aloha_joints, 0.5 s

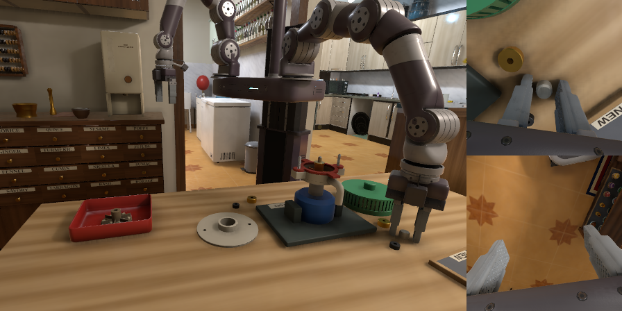R joints 16 6 33 121 0 21 -16, 321 -260 226, 0 0 -100, 0 100 0, 94. L joints 64 71 18 57 0 33 -53, 271 626 15, 0 0 -100, -19 98 0, 30. Torso joints 807. Base. Camera 870 716 305, -67 -69 -27, -72 69 3
[1.122, 1.243, 0.322, 1.003, -0.002, 0.576, -0.924, 0.32, 0.271, 0.102, 0.572, 2.107, 0.000, 0.363, -0.272, 1.00, 0.807, 0.000, 0.000, 0.000]

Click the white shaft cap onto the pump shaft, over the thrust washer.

[1.123, 1.193, 0.333, 1.041, 0.002, 0.572, -0.929, 0.00, 0.272, 0.102, 0.572, 2.107, 0.001, 0.363, -0.274, 1.00, 0.807, 0.000, 0.000, 0.000]
